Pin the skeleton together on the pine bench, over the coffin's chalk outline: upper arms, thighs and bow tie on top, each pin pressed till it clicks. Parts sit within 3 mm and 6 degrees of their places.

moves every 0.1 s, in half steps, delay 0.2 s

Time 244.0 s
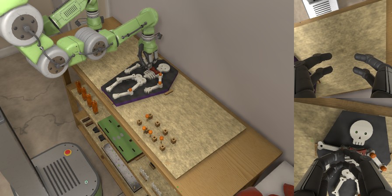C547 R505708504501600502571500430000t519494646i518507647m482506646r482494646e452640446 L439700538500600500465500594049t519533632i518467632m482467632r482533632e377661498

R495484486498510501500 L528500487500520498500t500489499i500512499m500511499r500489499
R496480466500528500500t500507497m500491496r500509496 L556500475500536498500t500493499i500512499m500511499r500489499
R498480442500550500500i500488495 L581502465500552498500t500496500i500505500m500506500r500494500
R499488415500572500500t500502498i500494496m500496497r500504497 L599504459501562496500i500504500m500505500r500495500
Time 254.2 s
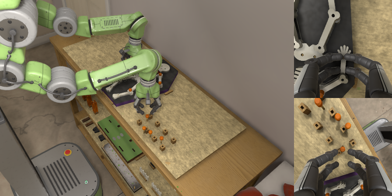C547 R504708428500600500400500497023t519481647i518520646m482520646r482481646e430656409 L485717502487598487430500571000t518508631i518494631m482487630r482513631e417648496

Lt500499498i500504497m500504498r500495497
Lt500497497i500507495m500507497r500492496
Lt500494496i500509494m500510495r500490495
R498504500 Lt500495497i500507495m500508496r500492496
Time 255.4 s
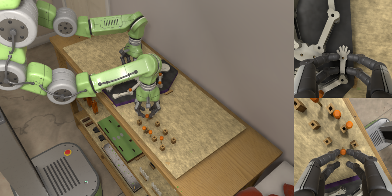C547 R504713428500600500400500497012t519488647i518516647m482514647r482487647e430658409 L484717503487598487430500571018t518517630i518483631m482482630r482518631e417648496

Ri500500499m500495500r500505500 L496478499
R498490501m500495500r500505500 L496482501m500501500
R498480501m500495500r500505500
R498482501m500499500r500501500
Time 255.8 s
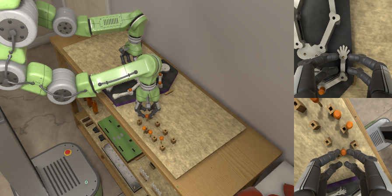C547 R504711428500600500400500497013t519487646i518516646m482508647r482492647e430658409 L484714502487598487430500571020t518518630i518482631m482482630r482519631e416648496

Rt500506498i500492497m500493496r500507496
Rt500511496i500484494m500486492r500514492
Rt500511495i500483493m500485492r500515492
R496496499t500511495r500515492 L498496500
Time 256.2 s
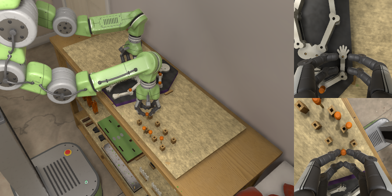C547 R504710428500600500400500497010t519488646i518515646m482506646r482495646e430657409 L484714503487598487430500571020t518518630i518482631m482482630r482519631e416648496

R496486499i500484493m500485492r500516492 L498488500
R498476501500502498500t500511495i500483493m500484492 L496478501
R497466514500506500500t500512495 L492466506
R493458527500512500500 L486456515500500498500t500503500i500497500m500497500r500502500
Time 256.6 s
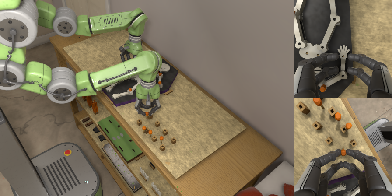C547 R504708428500600500400500497009t519489646i518514646m482506645r482495645e430657409 L484712502487598487430500571020t518518630i518482631m482482630r482519631e416648496

R492464549500522500500i500482493m500483492r500517492 L470458536503500497500t500509501i500491500m500491500r500508500
R491474568500530500500i500482492m500483491r500517491 L455468555505500497500t500514502i500486500m500486500r500513500
R490482582500536500500 L443480572505500495500i500488501m500488501r500512501
R490486588500540500500 L436488583508500494500
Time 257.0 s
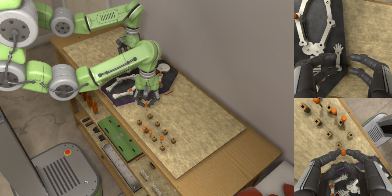C547 R503700440500600500401500515009t519489646i518514646m482506645r482495645e432655412 L478704511490599490430501571041t518529632i518472631m482472631r482528631e411650498

R490488588500540500500 L430492588508500494500t500502500m500497501
R490490588500540500500 L430492588507500496500t500501500
R488492588500540500500 L430492588507500496500
R490494588502540500500 L433492586507500496500
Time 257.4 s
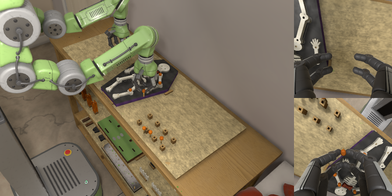C547 R502699456500600499408501539009t519489646i518514646m482506645r482495645e437655419 L466702527495600494430501571049t518533632i518467632m482468632r482533632e399655502

R490496586502540499500 L436492583508500494500
R490498586502540499500 L442492576507500496500
R490498586502540500500 L455494557505500497500
R490498586502540500500 L470494536
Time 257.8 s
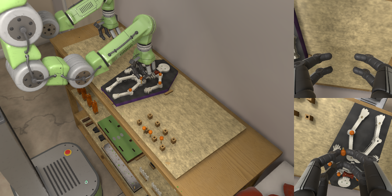C547 R500698476500600499425501566009t519489646i518514646m482506645r482495645e442655428 L452700546499600499430500571050t518533632i518467632m482467632r482533632e390657506

R490498586500540500500 L485498517502500499500
R490498586500540498500
R490496586502540499500
R491498584502538499500
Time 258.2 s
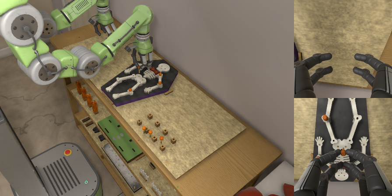C547 R498698493500600498444501583009t519489646i518514646m482506645r482495645e446653439 L450700549501600500430501571050t518533632i518467632m482467632r482533632e388658507

R492504574502534499500
R493510560502528499500
R495516538502518500500
R498518518502510500500
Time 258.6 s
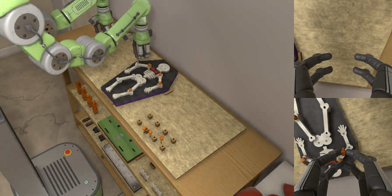C547 R497700510500600499468501595009t519489646i518514646m482506645r482495645e449649450 L450700549500600500430500571050t518533632i518467632m482467632r482533632e388658507

R497514503
R499506498
R499502496
hold
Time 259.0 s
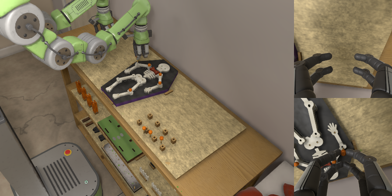C547 R497702512500600499470501595009t519489646i518514646m482506645r482495645e449649451 L450700549500600500430500571050t518533632i518467632m482467632r482533632e388658507

hold
hold
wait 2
R500498494 L500498494
Le504488499
